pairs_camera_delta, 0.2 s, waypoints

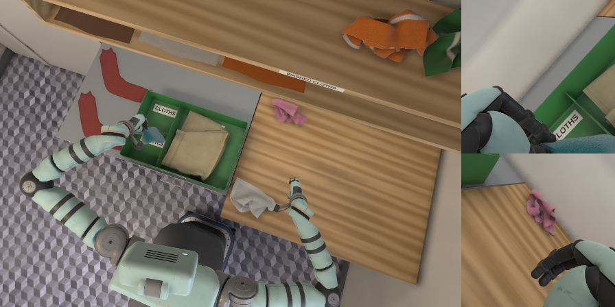R 254 152 1136, 0 21 98, 22 -95 20, 44, tips 13 11 104, 18 67 105, 4 68 105. L -347 -107 1086, 0 21 98, -34 92 -20, 0, tips 7 -28 105, 18 -38 104, 3 -43 107. Base. Camera 2073, 0 -21 -98

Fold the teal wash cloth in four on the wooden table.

R: position x=+2 y=+1 z=+1 rotation rx=+0.1 ry=-0.2 rz=+0.0 grip=+1 thumb thumb_x=+0 thumb_y=-1 thumb_z=+0 index index_x=+0 index_y=+0 index_z=+0 middle middle_x=+0 middle_y=+0 middle_z=+0 | L: position x=+3 y=+1 z=-1 rotation rx=+0.1 ry=-0.2 rz=+0.1 grip=-1 thumb thumb_x=+9 thumb_y=-34 thumb_z=-16 index index_x=-4 index_y=+20 index_z=-11 middle middle_x=+2 middle_y=+15 middle_z=-9 | base forward=+0 left=+25 turn_left=+0.0
